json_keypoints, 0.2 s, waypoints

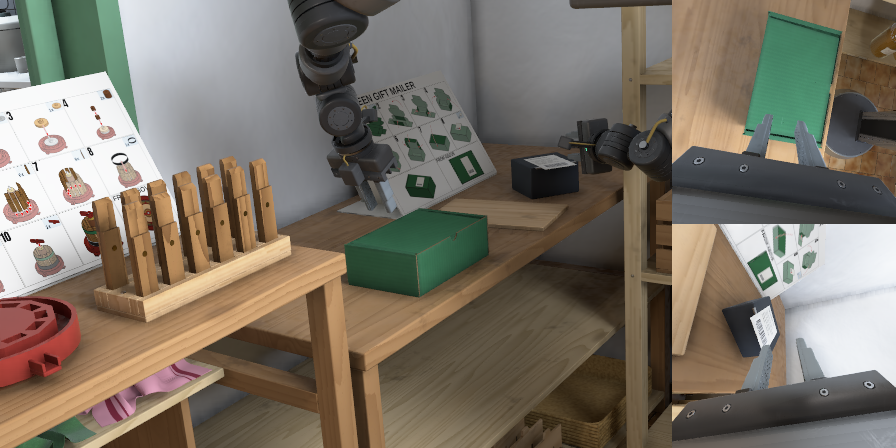R 460 -518 863, 78 -60 -17, 13 -11 99, 34. L 557 58 884, -1 -43 -90, -100 1 0, 32. Base. Camera -420 1337 1331, 62 -73 -28, -78 -62 -10
{"right": {"points": [366.6, -445.7, 883.3, 456.7, -515.2, 836.5, 463.7, -520.9, 890.0]}, "left": {"points": [557.8, 109.2, 992.9, 530.9, 58.4, 884.4, 582.9, 57.8, 884.3]}, "base": [0.0, 0.0, 0.000]}

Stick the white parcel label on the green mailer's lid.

{"right": {"points": [375.4, -456.6, 856.1, 466.7, -524.5, 809.3, 473.8, -530.1, 862.8]}, "left": {"points": [558.0, 109.1, 992.8, 531.1, 58.3, 884.3, 583.1, 57.7, 884.1]}}
